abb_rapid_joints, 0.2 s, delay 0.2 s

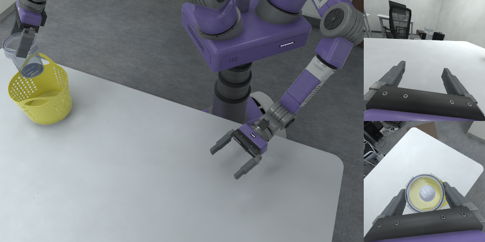R joints 57 14 -50 96 50 28 131, -21 -746 300, 3 -55 -83, -100 -5 0, 91. L joints -14 88 12 85 122 43 -6, 461 -290 88, 27 -94 -23, -96 -28 0, 94. Torso joints 244. Camera 879 -594 954, -56 22 -80, 37 93 0
T_ROB_R: MoveAbsJ [56.9,14.5,-50.1,96.4,50.2,28.3,130.6], vmax, fine, tool0;
T_ROB_R: g_MoveTo 90.6;
T_ROB_L: MoveAbsJ [-13.6,87.8,11.9,84.6,121.7,43.5,-5.9], vmax, fine, tool0;
T_ROB_L: g_MoveTo 93.6;
Set_torso [243.7];

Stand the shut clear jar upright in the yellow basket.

T_ROB_R: MoveAbsJ [64.1,18.9,-42.2,98.8,63.1,23.8,118.3], vmax, fine, tool0;
T_ROB_R: g_MoveTo 80.9;
